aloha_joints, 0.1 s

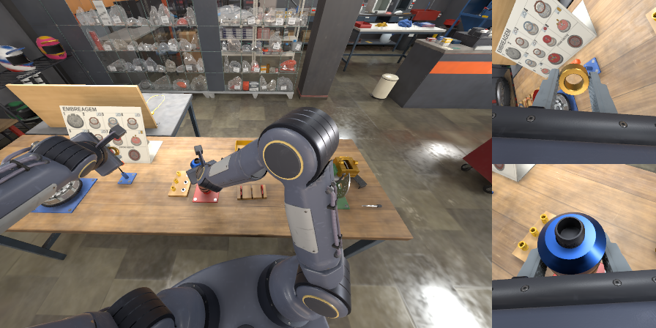R joints -49 41 -14 110 56 -22 131, 522 82 970, 76 28 -59, 35 -94 -1, 58. L joints -41 -5 -37 112 -65 33 162, 503 322 1131, 76 21 -61, -47 -47 -75, 36. Torso joints 488. Base. Head -12 49. Camera 48 -16 1499, 64 -14 -75, -22 -98 0
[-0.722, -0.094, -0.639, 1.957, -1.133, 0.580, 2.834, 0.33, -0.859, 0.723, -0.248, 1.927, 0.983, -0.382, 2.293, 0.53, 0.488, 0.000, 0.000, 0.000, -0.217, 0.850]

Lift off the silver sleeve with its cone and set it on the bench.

[-0.723, -0.097, -0.637, 1.958, -1.136, 0.582, 2.835, 0.24, -0.911, 0.695, -0.299, 1.919, 1.076, -0.342, 2.212, 0.44, 0.488, 0.000, 0.000, 0.000, -0.215, 0.849]
